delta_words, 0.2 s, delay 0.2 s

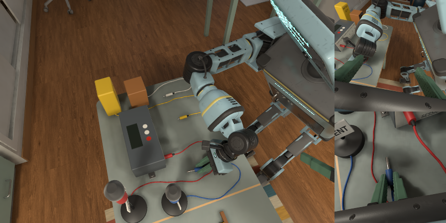R 83 768 256, -56 82 -12, -20 0 98, 14. L 352 488 201, -36 55 75, 92 11 37, 110. Camera 783, -4 83 55, 100 5 0

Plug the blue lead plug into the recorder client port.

R up 16 tipaway 0 close 14 L right 0
